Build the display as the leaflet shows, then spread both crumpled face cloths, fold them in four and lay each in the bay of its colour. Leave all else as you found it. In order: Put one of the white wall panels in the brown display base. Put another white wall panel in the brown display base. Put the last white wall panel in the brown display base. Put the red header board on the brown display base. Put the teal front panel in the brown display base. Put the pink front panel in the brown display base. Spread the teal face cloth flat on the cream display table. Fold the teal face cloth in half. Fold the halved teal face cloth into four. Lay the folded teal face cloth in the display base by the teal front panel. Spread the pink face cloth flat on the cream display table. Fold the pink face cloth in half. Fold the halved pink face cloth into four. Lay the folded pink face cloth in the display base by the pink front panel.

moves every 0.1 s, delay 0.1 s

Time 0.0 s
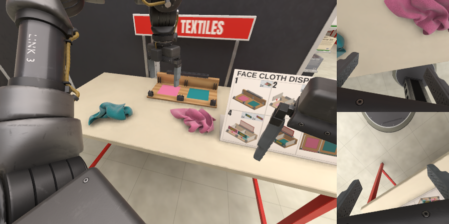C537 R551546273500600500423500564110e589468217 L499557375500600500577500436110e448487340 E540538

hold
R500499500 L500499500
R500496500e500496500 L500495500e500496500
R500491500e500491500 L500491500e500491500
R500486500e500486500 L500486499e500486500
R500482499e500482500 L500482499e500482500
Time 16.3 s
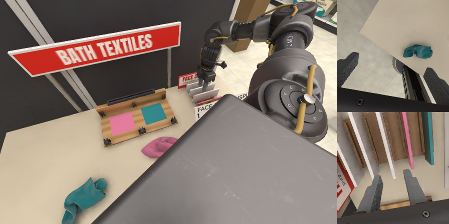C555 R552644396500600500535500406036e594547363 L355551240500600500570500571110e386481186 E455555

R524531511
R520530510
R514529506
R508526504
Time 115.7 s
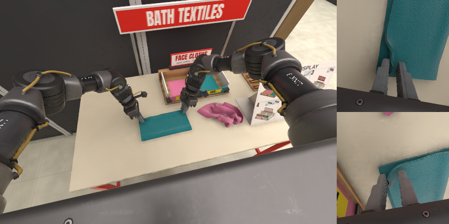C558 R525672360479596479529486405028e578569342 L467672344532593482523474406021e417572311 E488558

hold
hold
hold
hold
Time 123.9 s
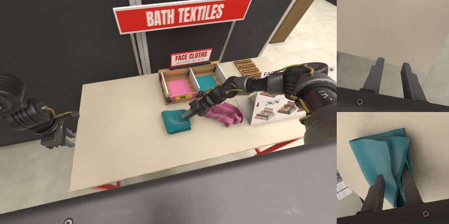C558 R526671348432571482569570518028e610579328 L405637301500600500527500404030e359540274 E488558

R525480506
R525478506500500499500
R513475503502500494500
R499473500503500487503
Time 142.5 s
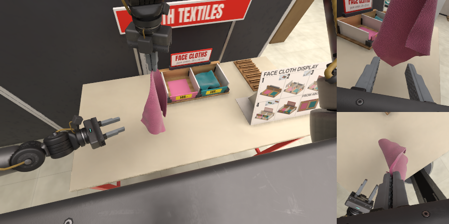C558 R491577340500600500597500478003e551493328 L454630318582526551553500415044e354578251 E488558

L501500500
hold
hold
hold
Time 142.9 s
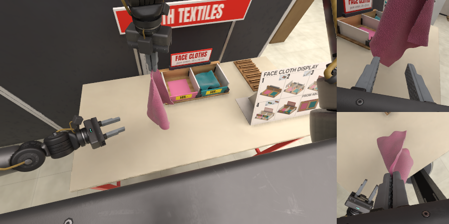C558 R491577340500600500597500478003e551493328 L454630318582526551553500415044e354578251 E488558

hold
hold
hold
hold
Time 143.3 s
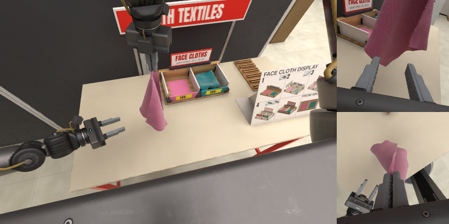C558 R491577340500600500597500478003e551493328 L454630318582526551553500415044e354578251 E488558

hold
hold
hold
hold
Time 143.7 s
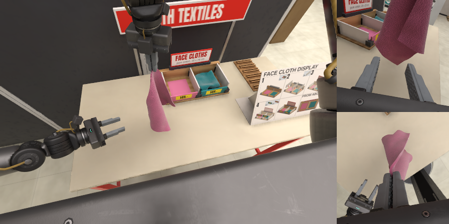C558 R491577340500600500597500478003e551493328 L454630318582526551553500415044e354578251 E488558

hold
hold
hold
hold
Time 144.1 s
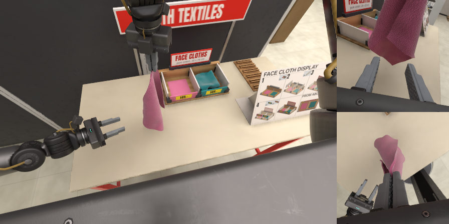C558 R491577340500600500597500478003e551493328 L454630318582526551553500415044e354578251 E488558

hold
hold
hold
hold
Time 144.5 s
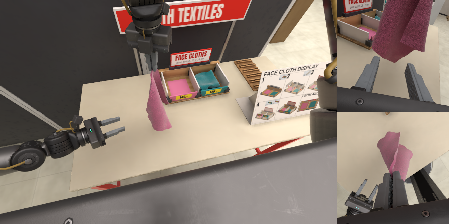C558 R491577340500600500597500478003e551493328 L454630318582526551553500415044e354578251 E488558

hold
hold
hold
hold
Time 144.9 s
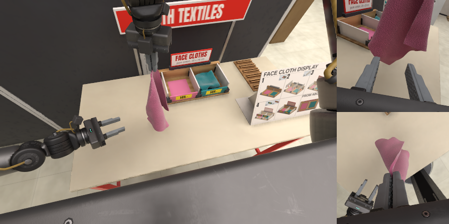C558 R491577340500600500597500478003e551493328 L454630318582526551553500415044e354578251 E488558

hold
hold
hold
hold
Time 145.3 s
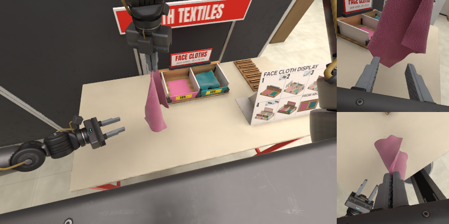C558 R491577340500600500597500478003e551493328 L454630318582526551553500415044e354578251 E488558

hold
hold
hold
hold
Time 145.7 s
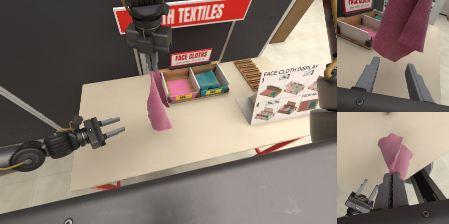C558 R491577340500600500597500478003e551493328 L454630318582526551553500415044e354578251 E488558

hold
hold
hold
hold
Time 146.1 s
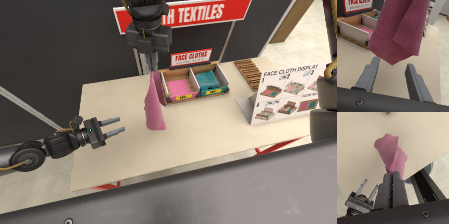C558 R491577340500600500597500478003e551493328 L454630318582526551553500415044e354578251 E488558

hold
hold
hold
hold
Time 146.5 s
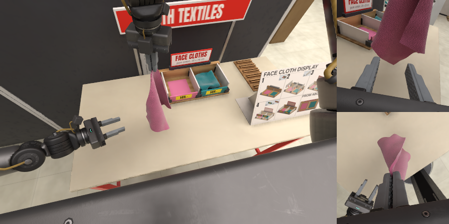C558 R491577340500600500597500478003e551493328 L454630318582526551553500415044e354578251 E488558

hold
hold
hold
hold
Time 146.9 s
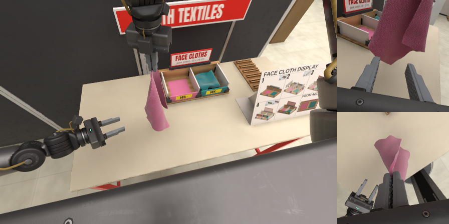C558 R491577340500600500597500478003e551493328 L454630318582526551553500415044e354578251 E488558

hold
hold
hold
hold
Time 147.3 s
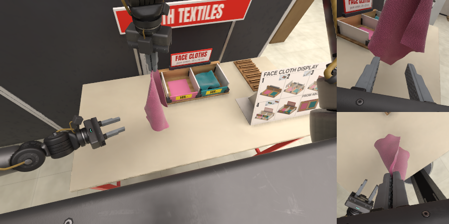C558 R491577340500600500597500478003e551493328 L454630318582526551553500415044e354578251 E488558

hold
hold
hold
hold
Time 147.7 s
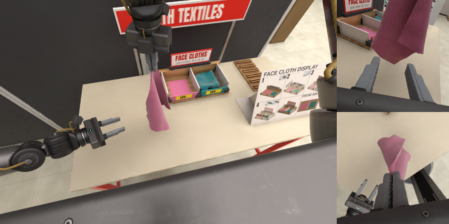C558 R491577340500600500597500478003e551493328 L454630318582526551553500415044e354578251 E488558

hold
hold
hold
hold
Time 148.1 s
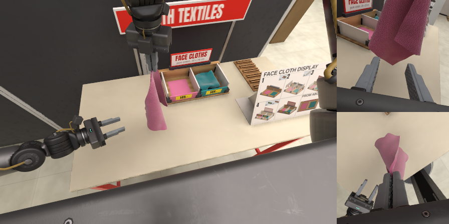C558 R491577340500600500597500478003e551493328 L454630318582526551553500415044e354578251 E488558

hold
hold
hold
hold
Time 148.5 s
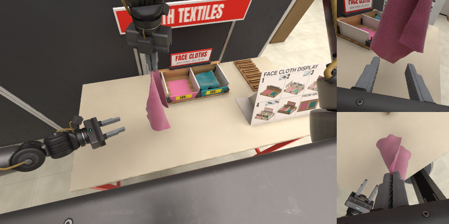C558 R491577340500600500597500478003e551493328 L454630318582526551553500415044e354578251 E488558

hold
hold
hold
hold
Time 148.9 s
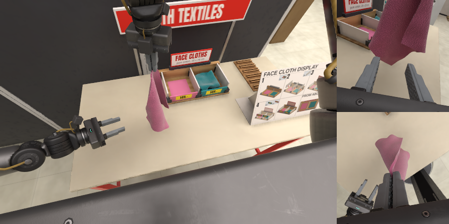C558 R491577340500600500597500478003e551493328 L454630318582526551553500415044e354578251 E488558

hold
hold
hold
hold
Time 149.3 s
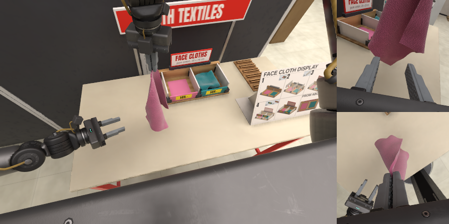C558 R491577340500600500597500478003e551493328 L454630318582526551553500415044e354578251 E488558

hold
hold
hold
hold
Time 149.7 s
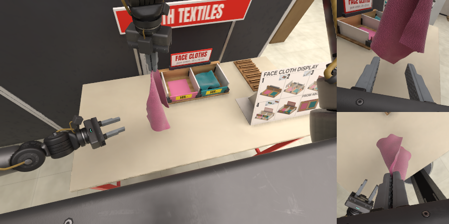C558 R491577340500600500597500478003e551493328 L454630318582526551553500415044e354578251 E488558

hold
hold
hold
hold
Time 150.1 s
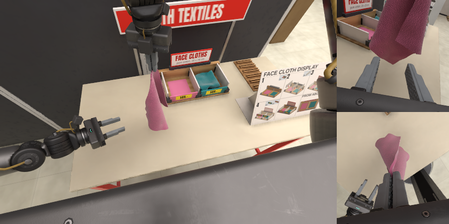C558 R491577340500600500597500478003e551493328 L454630318582526551553500415044e354578251 E488558

hold
hold
hold
hold
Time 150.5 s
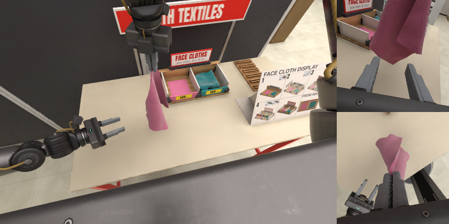C558 R491577340500600500597500478003e551493328 L454630318582526551553500415044e354578251 E488558

hold
hold
hold
hold
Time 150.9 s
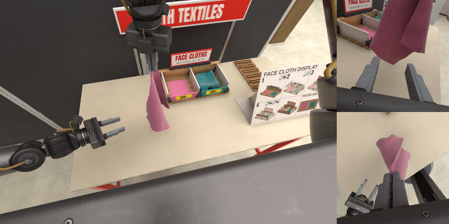C558 R491577340500600500597500478003e551493328 L454630318582526551553500415044e354578251 E488558

hold
hold
hold
hold
